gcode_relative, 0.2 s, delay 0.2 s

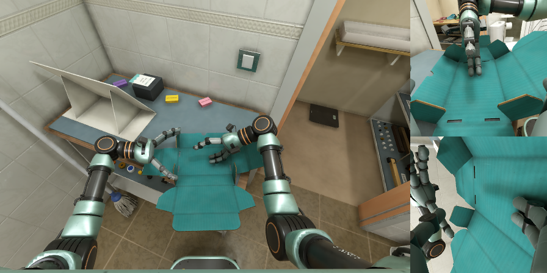R 501 -1 71, -8 84 -53, 5 -53 -85, 90, tips 0 -54 146, 12 53 147, -12 53 147. L 482 96 105, 5 -98 -17, -99 -2 -15, 126, tips 0 92 135, 12 -90 136, -12 -90 136. Base. Head 0 52. Camera 123 1 657, 62 0 -79, 0 -100 0

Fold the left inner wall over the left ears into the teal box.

T1 G91 G1 X0.0 Y0.0 Z0.0 A0.0 B0.0 C0.0 S117.7
T2 G91 G1 X-0.3 Y0.9 Z-0.4 A-0.3 B0.1 C0.0 S126.1
